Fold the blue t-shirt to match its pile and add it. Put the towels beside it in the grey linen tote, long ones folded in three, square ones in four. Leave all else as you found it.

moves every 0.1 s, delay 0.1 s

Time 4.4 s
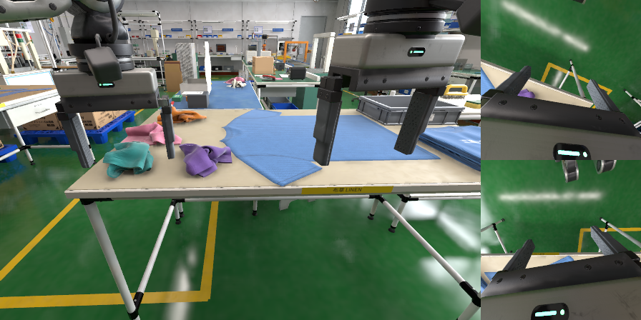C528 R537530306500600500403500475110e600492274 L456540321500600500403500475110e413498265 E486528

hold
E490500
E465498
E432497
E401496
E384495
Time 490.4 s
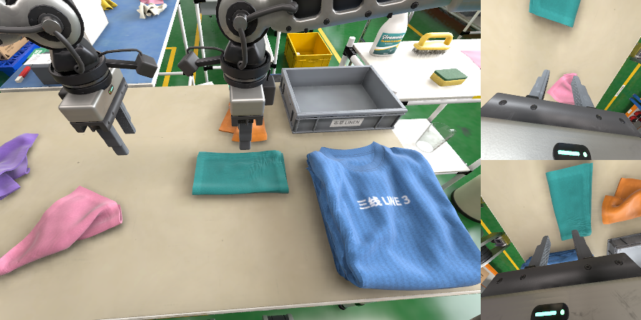C553 R499575318500600501494499600043e568504302 L443575315500600501506501400044e388504271 E497553

R500500501 L500500500499500501500
hold
hold
B499500500
B490500500
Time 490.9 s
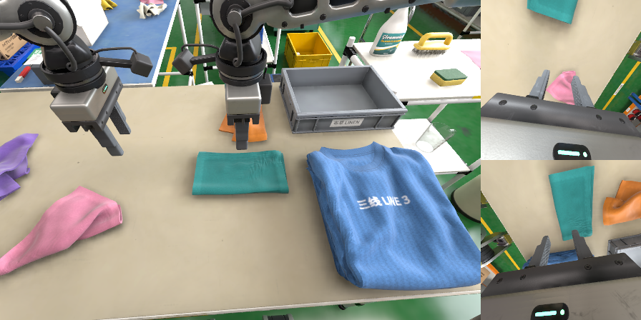C553 R499575318500600500493500600043e568504302 L443575315500600500506500400044e388504271 E497553

B475500500
B460500500
B451500500
B451500500
B459500500
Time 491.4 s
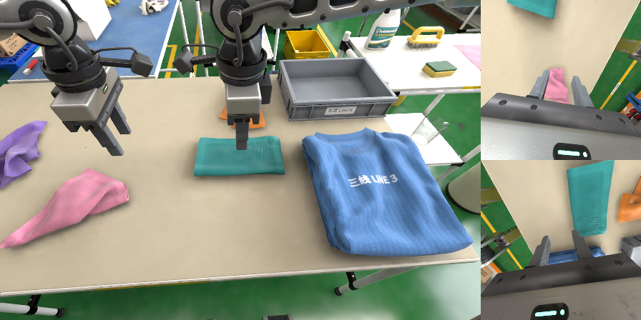C553 R499575318500600500493500600043e567504303 L443575315499600500506500400044e388504271 E497553

B474500500
B491500499
B501500495
B503500488
B501500481
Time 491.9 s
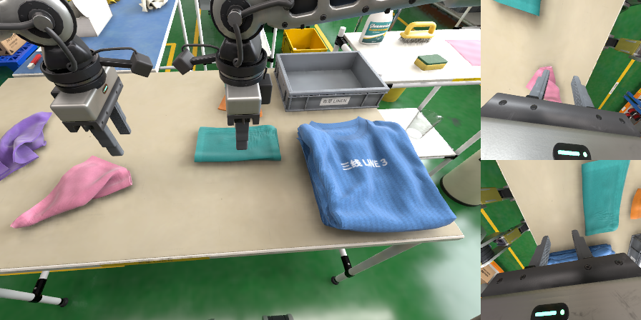C553 R499575318500600500493500600043e568504302 L443575314500600500506500400044e388504270 E497553

B500500473
L501500500 B499500466
B499500460
R501500500 B499500454
B500500448
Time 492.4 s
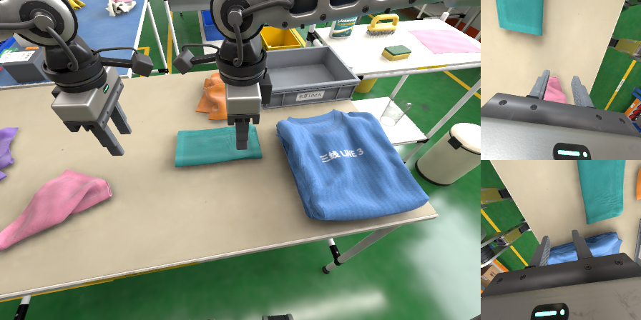C553 R499575318500600500493500600043e568504302 L443575315500600500506500400044e388504271 E497553

R501500500 B500500442
L501500501 B500500437
B500500432
B500500428
B500500424
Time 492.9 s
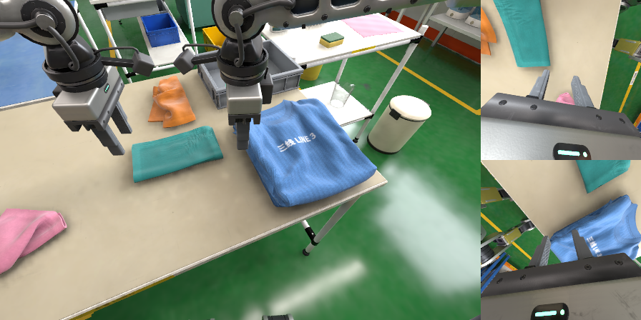C553 R499575318500600500493500600043e568504302 L443575315499600500506500400044e388504271 E497553

B500500421
R501500500 B500500418
B500500416
B500500415
B500500414
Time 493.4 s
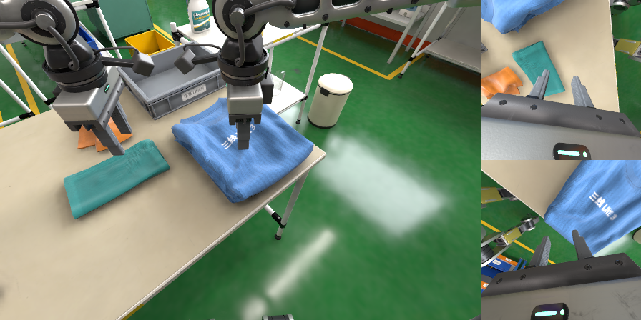C553 R499575318500600500493500600043e568504302 L443575315499600500506500400044e388504271 E497553

B500500414
B500500414
B500500416
B500500417
B500500420
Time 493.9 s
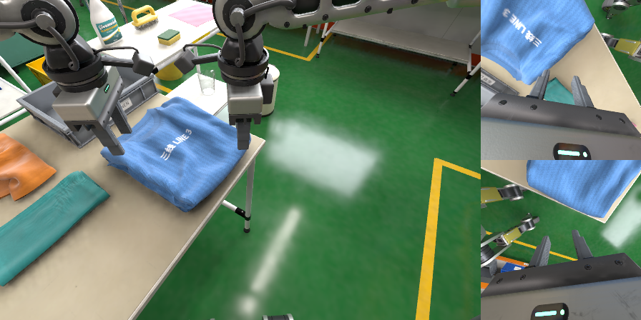C553 R499575318500600500493500600043e568504302 L443575315499600500506500400044e388504271 E497553

B500500422
B500500426
B500500430
B500500435
B500500440
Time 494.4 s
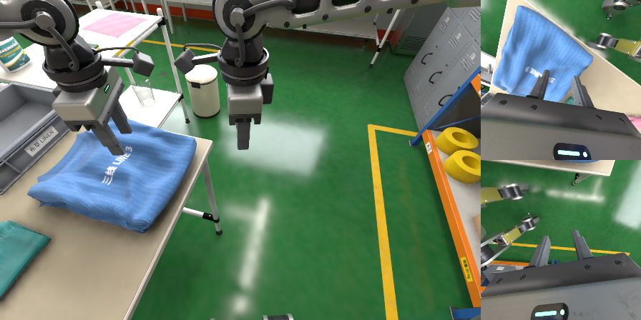C553 R499575318500600500493500600043e568504302 L443575315499600500506500400044e388504271 E497553

R499500500 B500500445
B500500450
B500500457
B500500464
L499500499 B500500470
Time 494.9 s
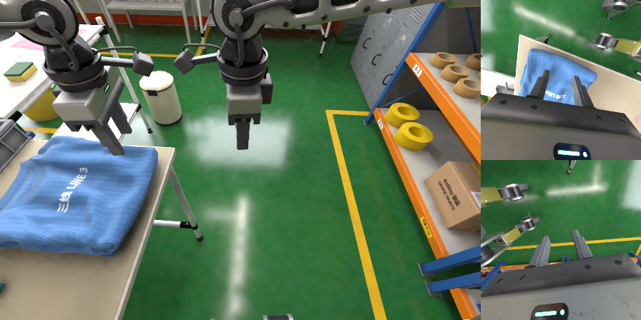C553 R499575318500600500493500600043e568504302 L443575315499600500506500400044e388504271 E497553

B500500477
B500500484
R499500500 L499500500 B500500492
B504500498
B514500500
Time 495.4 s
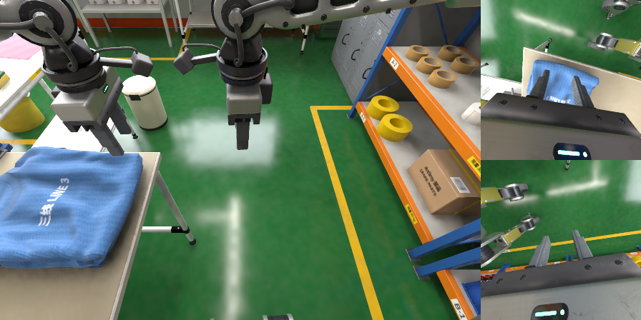C553 R499575318500600500493500600043e568504303 L443575315499600500506500400044e388504271 E497553

B528500500
B543500500
R500501502 B553500500
B559500500
B560500500
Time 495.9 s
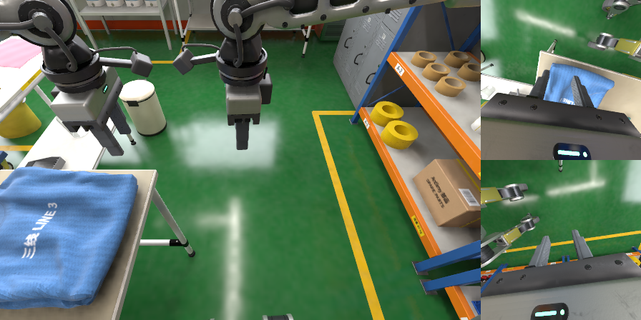C553 R499575318500600500493500600043e568504302 L443575315500600500506500400044e388504271 E497553

B557500500
B549500500
B538500500
B524500500
hold
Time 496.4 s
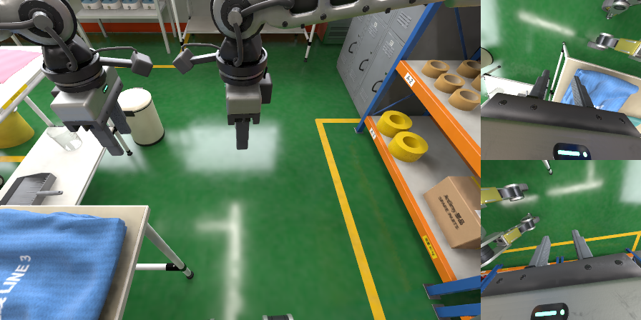C553 R499575318500600500493500600043e568504302 L443575314500600500506500400044e388504270 E497553

B500500504
B499500510
B501500518
B503500525
B504500532
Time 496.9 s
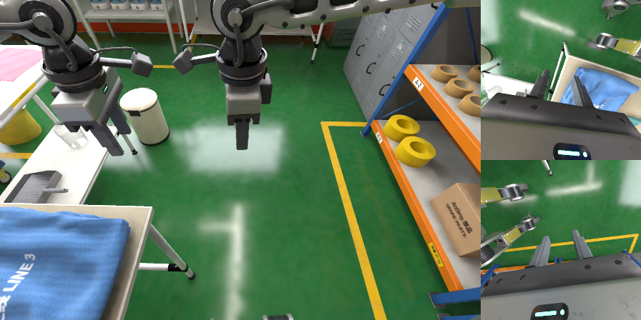C553 R499575318500600500493500600043e568504302 L443575315499600500506500400044e388504270 E497553

R499500499 L499500499 B505500539
R499500500 B505500546
B505500552
B506500557
B506501562
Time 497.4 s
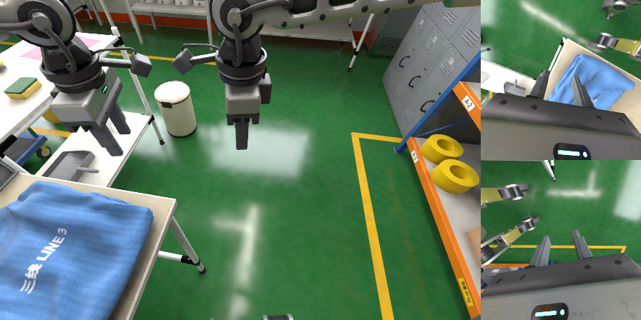C553 R499575318500600500493500600043e567504302 L442575314500600500506500400044e388504271 E497553

R499500500 B507501567
L499500500 B507501571
B507500575
B507500578
R500500500 B508500581
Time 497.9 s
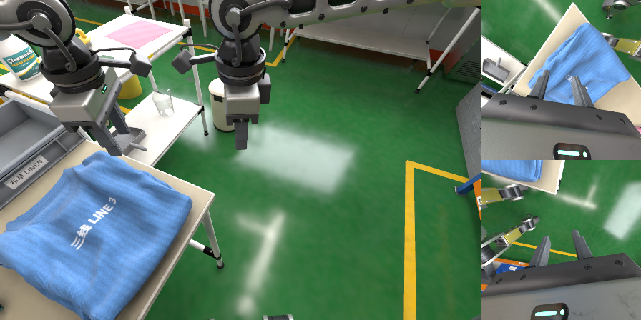C553 R499575318500600500493500600043e567504302 L442575314500600500506500400044e388504270 E497553

B509501584
B509501585
B508501586
L500500499 B508501586
B508501586
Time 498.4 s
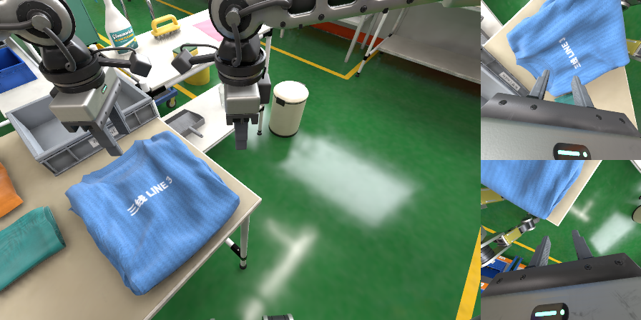C553 R499575318500600500493500600043e567504302 L442575314500600500506500400044e388504270 E497553

B508500584
B508500583
B508500581
B508501578
B507501575
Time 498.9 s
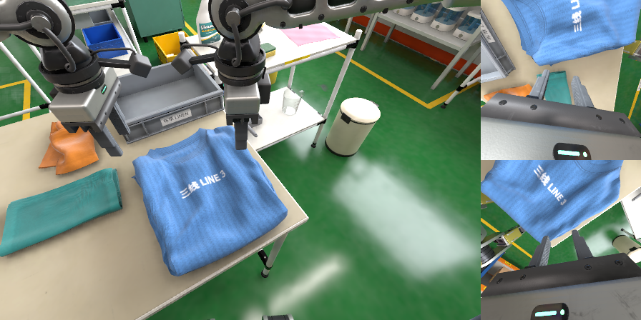C553 R499575318500600500493500600043e567504302 L442575314500600500506500400044e388504270 E497553

B507501571
B506500566
B506500561
B506500556
B505500551
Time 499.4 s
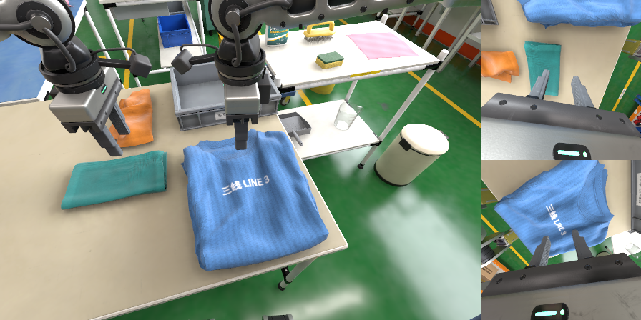C553 R499575318500600500493500600043e567504302 L442575314500600500506500400044e388504270 E497553

B504500544
R501500500 L501500500 B504500538
B503500531
L501500501 B502500524
B502500517
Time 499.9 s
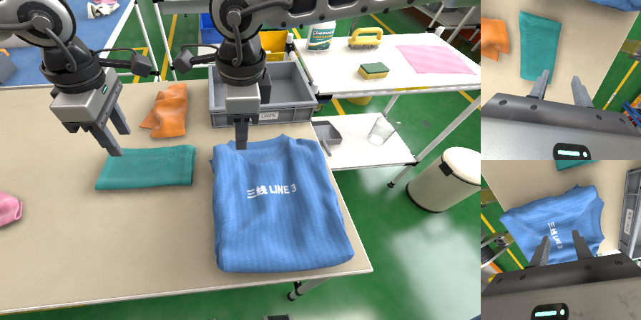C553 R499575318500600500493500600043e567504302 L443575314500600500506500400044e388504270 E497553

R501500499 L501499500 B501500510
R501500500 B503500503
B512500500
B525500500
B530500500
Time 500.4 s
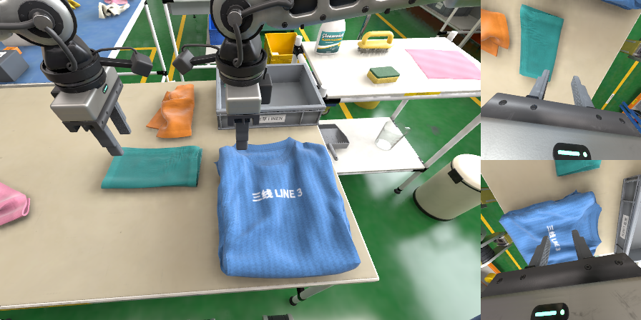C552 R499575318500600501493499600043e567504303 L443575315499600500506501400044e388504271 E497553

B523500500
L500500499
hold
hold
hold
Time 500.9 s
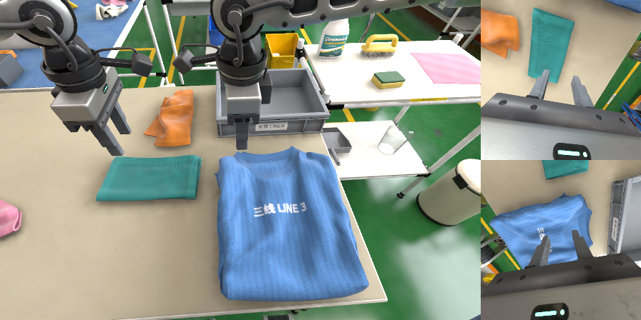C553 R499575318500600500493500600043e568504303 L443575315499600500506500400044e388504271 E497553

hold
hold
hold
E506499
E525494
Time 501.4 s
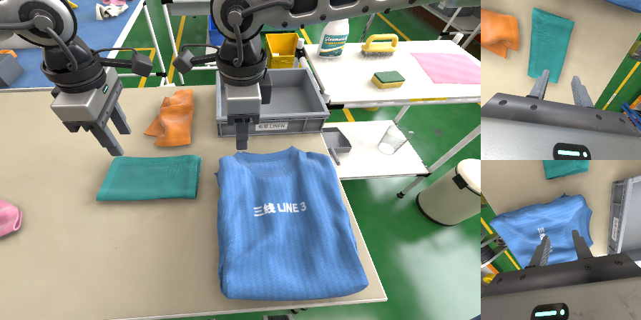C553 R499575318500600500494500600043e568504302 L443575315500600500506500400044e388504271 E497553

E548487
E559484
E549486
hold
hold
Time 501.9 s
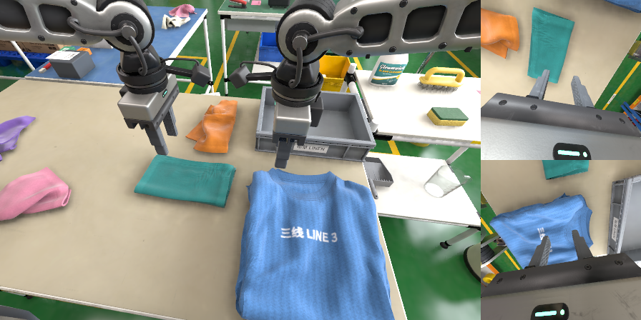C549 R521576315500600500517500599043e584506283 L465577324500600500482500402044e402506295 E511549

hold
hold
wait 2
R484508503502500500500 L485508503502500500500
R468516505503501499500 L471516507503501499500
R460520506503501499500 L463520508503501499500
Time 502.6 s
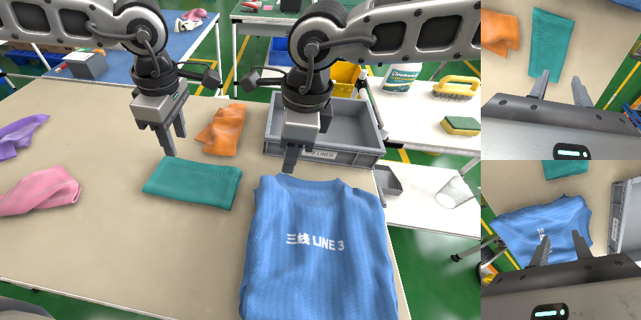C549 R517579315500600502519498598043e578507285 L462579326499600502481502402044e397509293 E512549

R460519507504501499503 L463519508504501499503
R462519507504501499500 L465518508504501499500
R462519506504501499500 L465519507504501499500
R461519506504501500500 L464519508504501499500
R464518506504501500500 L467517507503501499500
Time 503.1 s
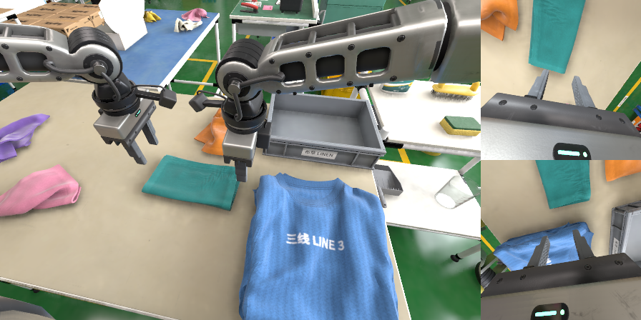C549 R497589318502600508521492597046e558514290 L444589330502600509479509403047e386517282 E512549

R478511504 L479511504502500500500
R492504502502500500500
hold
hold
R500500500 L500500501
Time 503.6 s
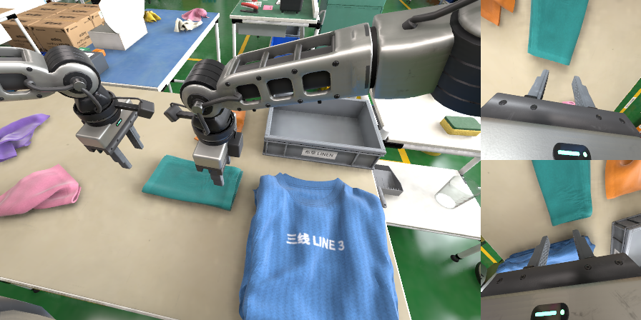C549 R489593320503599512521488597046e552516291 L436593331502599511479511403047e383519279 E512549

R500504500e499502500 L500504501e499507500
R500512500e499509500 L500511500e499514499
R500520500e499517500 L499520499e500518500
R500524500e500522500 L500524500e500520500
R500523500e500523500 L501523500e500522500
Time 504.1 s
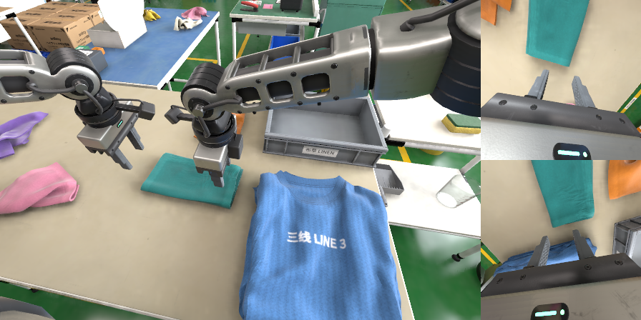C549 R489595320503599512521488597046e552517291 L436595331502599511479511403047e383521279 E512549

R500523500e500523500 L500523500e500523500
R500522500e500522500 L500523500e500522500
R500521500e500522500 L500522500e500522500
R500522500e500522500 L500522500e500523500
R500521500e500521500 L500520500e500522499
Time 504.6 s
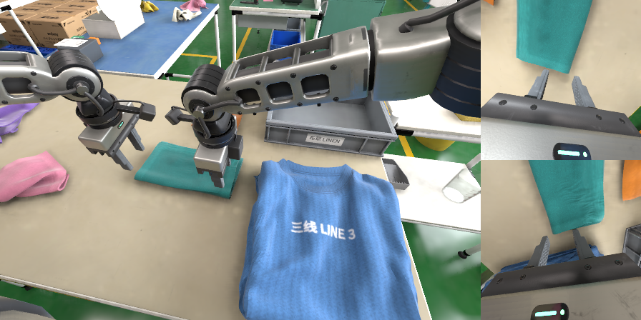C549 R489594320503599512521488597046e552517291 L436595331502599511479511403047e383521279 E512549

R500516500e501519500 L500516500e499520498
Le499513499
hold
hold
hold
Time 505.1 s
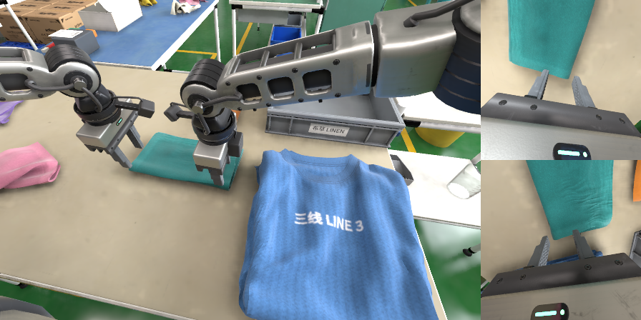C549 R489593320502599512521488597046e552516291 L436593331502599511479511403047e383521279 E512549

hold
R500509499 L500508500
R500517499 L500516500
R500520500499500500500 L500520500
R500518501 L500519501
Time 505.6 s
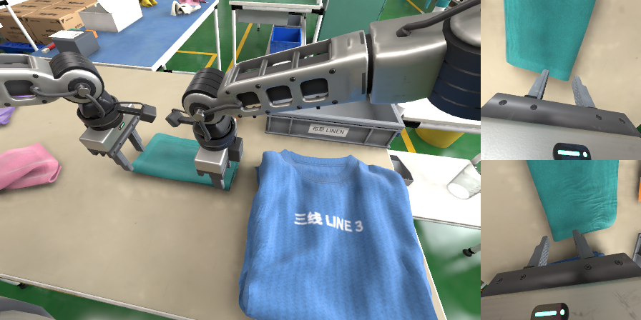C549 R489598319503599511521488597046e551519291 L436598331502599511479511403047e383522280 E512549

R501514500 L500514500
R500509500 L500509500
R500506500 L500506500
R500506500 L500505500
L500504500
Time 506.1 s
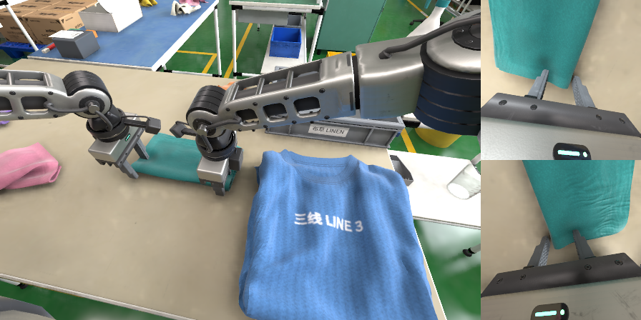C549 R489603320502599511521489597046e550522291 L436603332502599512479512403047e384523281 E512549

hold
hold
R501503502 L500503501
R501503503499500500493 L501503503499500500492
R501504504 L501503505
R501504504499500500492 L501503505499500500486
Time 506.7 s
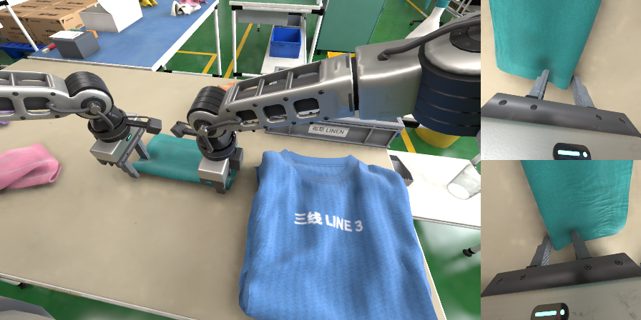C549 R489603321502599511522488597038e550522291 L437603333502599512479512403039e385523282 E512549

R502503505 L500503504
R502504504499500500492 L500503504499500500493
R502504505 L501503505
R502504505499500500493 L500504504499500500492
R502504506 L500504505e504498505
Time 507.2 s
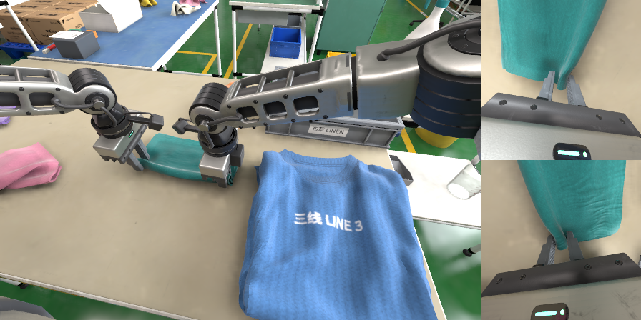C549 R490603323502599511522489597018e550522291 L437603335503599512479512403017e386523284 E512549

R502505506 L500504506e504498505
R502505505500500499491 L500504505500500500492e504497504
R501504502500500499491 L500504502500500501492e502499502
R501505501499500500494 L499504500499500501494
R501505501499500500494 L499505500499500500494
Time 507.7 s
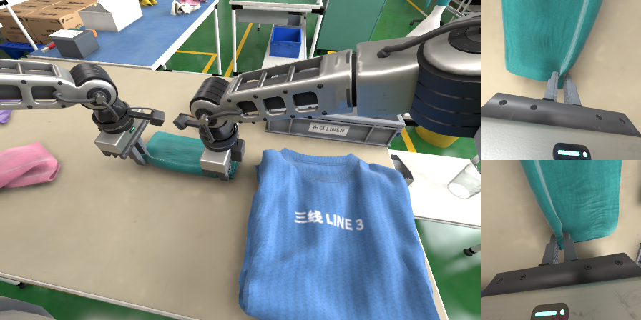C549 R490602325502599511521488597011e550522291 L438602337503599512478512403012e387521285 E512549

R501505500500500500494 L499505500499500500494
L499505500499500500495
L499505500499500501495
hold
hold
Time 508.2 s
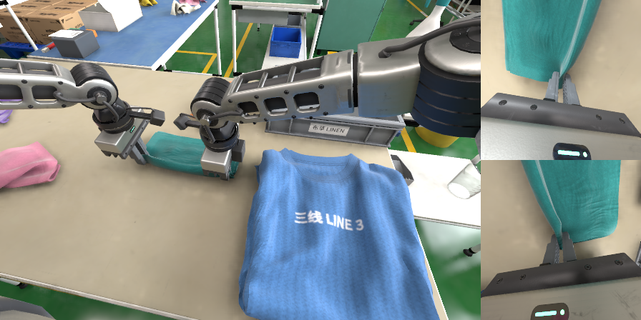C549 R490602325502599512521488597008e550522291 L438602337503599512478512403010e387521285 E512549

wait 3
R501490502501500499500 L499490502501500499500
R501475505503500499500 L500475505503500499500
R502468508505500498500 L501469508505500499500
R503470509506500498500 L502470509506500499500
R503472511506500498500 L502472510507500499500
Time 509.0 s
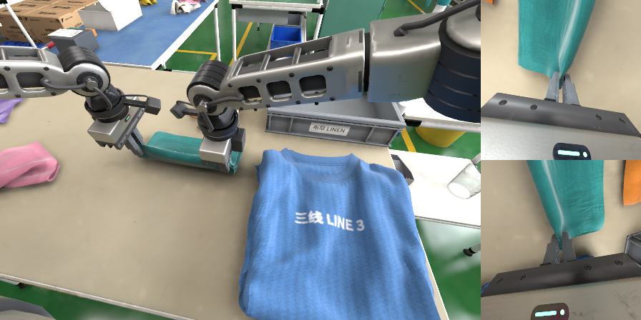C549 R491592327504598517521482596008e551514290 L438592339504598517478518404009e385519281 E512549

R502473511506500499500 L502473511507500499500
R502473511507500499500 L502473511507500498500
R503473511507500498500 L503473511506500498500
R506472513507500498500e501480495 L505473512506499499500
R509472515507500498500 L508472513507499499500
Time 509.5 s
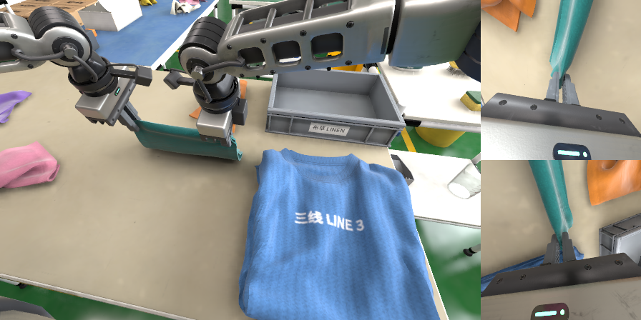C549 R492577333506596528520471593008e552505288 L439577344507596529479530407009e384516280 E512549

R510473516507499498500 L509472514507499499500
R510473515507499498500 L509473513507499499500
R510473515507499499500 L510472514507499498500e505490504
R510472515507499499500 L510472514507499498500e505487503
R510472516507499498500 L509472514507499499500e506488504
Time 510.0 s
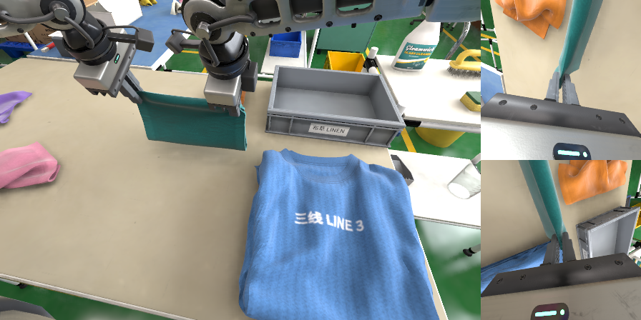C549 R497563341508591540518459589008e556498286 L444563352508591541482542411009e386512281 E512549

R511474516507499498500 L511474513507499499500
R519480517507499499500 L519480515506499498500
R529487517507500499500 L528487517506500497500
R534491518507500498500 L533491518507500497500
R533491517507500498500 L534491517507500497500
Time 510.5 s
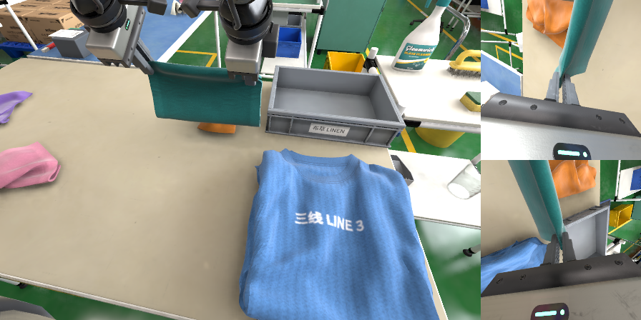C549 R507552350510585551516448584008e563494283 L454552360511585551485552416008e393507288 E512549

R533491517507500499500 L533491517507499498500
R534491517507500499500 L533491517506499498500
R534491518507500498500 L533491517507500497500
R533490518507500498500 L533490517507500497500
R533490517507500499500 L533490517507500497500e526492514
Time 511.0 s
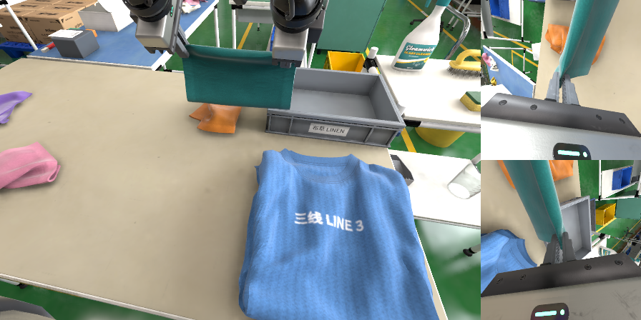C549 R525547359512578561514438577008e575493280 L472547369514578561488563423008e405504297 E512549

R533491517507500499500 L534491517507500497500
R534496516507500498500 L533495516506500497500
R533500516506500498500 L533500516505500498500
R533502515506500499500 L534502516506500498500
R534502515506500499500 L534502515506499498500
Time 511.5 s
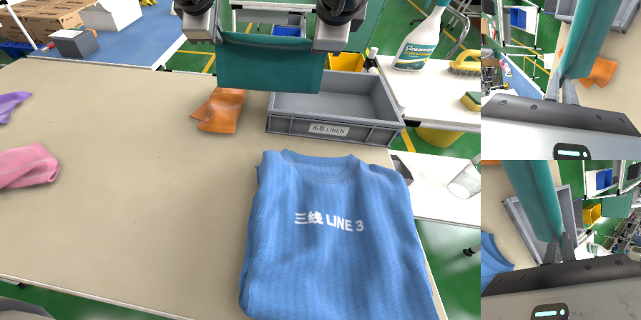C549 R543545368514570570512429569007e585495277 L490545378517570569491571430008e420502304 E512549

R534502515506500499500e515505494 L533502515506499497500
R534502516506500499500 L533501515506500497500
R534501516506500499500 L533502515506500498500
R534502515506501499500 L534501515506500498500
R534502515506500499500 L534502515505499498500
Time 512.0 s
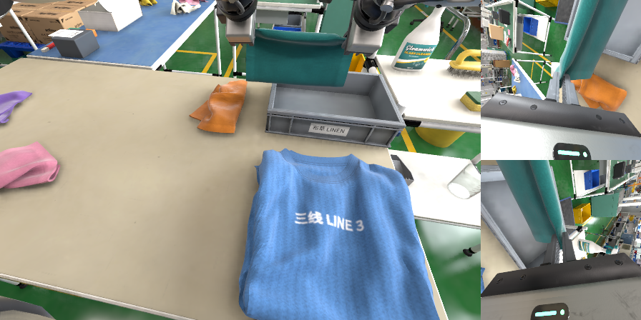C549 R561546376514563577511422562007e593499275 L508546386519562576494578438008e437506309 E512549

R534502515506500499500 L533501515506499497500
R534501515506500499500 L534502515506500498500
R533503515506500499500 L533503515506500498500
R529511516505500499500 L528510516505500498500
R524519516504500499500 L523519516504500499500
